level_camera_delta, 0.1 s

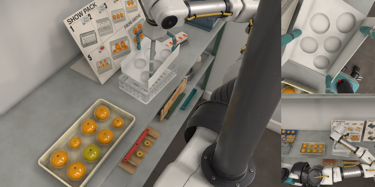R 58 642 738, 4 97 24, 79 12 -60, 149, tips 0 -72 202, 73 42 200, -75 44 199. Base. Camera 1628, 1 76 65, 100 -1 0

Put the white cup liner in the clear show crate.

R497512488498500505526t500466490i499521496m504518498 B500500500
